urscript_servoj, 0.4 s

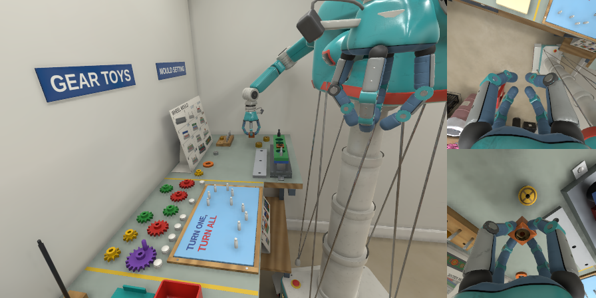R joints 12 74 -48 99 65 -58 -52, 304 -486 93, 0 0 -100, 18 98 0, 27, tips 0 -20 123, 22 0 123, 0 21 123, -19 0 122. L joints 32 100 -29 129 -80 84 -2, 314 413 398, 0 0 -100, 72 -70 0, 21, tips 0 18 123, 18 0 123, 0 -17 123, -17 0 123. Torso joints 652. Base. Camera 510 667 477, -3 -93 -37, -100 6 -7
servoj([0.2037, 1.2853, -0.8427, 1.7244, 1.1370, -1.0209, -0.9071]) # right
rq_move(200) # right
set_thumb([0.000, -0.020, 0.123]) # right
set_index([0.022, 0.000, 0.123]) # right
set_middle([0.000, 0.021, 0.123]) # right
set_ring([-0.019, 0.000, 0.122]) # right
servoj([0.5600, 1.7495, -0.5086, 2.2457, -1.3990, 1.4719, -0.0364]) # left
rq_move(212) # left
set_thumb([0.000, 0.018, 0.123]) # left
set_index([0.018, 0.000, 0.123]) # left
set_middle([0.000, -0.017, 0.123]) # left
set_ring([-0.017, 0.000, 0.123]) # left
set_torso([0.652])
set_base([0.000, 0.000, 0.0000])

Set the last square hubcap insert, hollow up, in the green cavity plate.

servoj([0.1371, 1.2902, -0.8492, 2.0644, 0.9389, -1.1333, -0.5395]) # right
rq_move(229) # right
set_thumb([0.000, 0.008, 0.106]) # right
set_index([-0.015, 0.000, 0.096]) # right
set_middle([0.000, -0.016, 0.096]) # right
set_ring([0.015, 0.000, 0.097]) # right
servoj([0.5588, 1.7511, -0.5084, 2.2461, -1.3986, 1.4699, -0.0371]) # left
rq_move(211) # left
set_thumb([0.000, 0.018, 0.122]) # left
set_middle([0.000, -0.017, 0.122]) # left
set_ring([-0.018, 0.000, 0.123]) # left
set_base([0.000, 0.000, 0.0005])
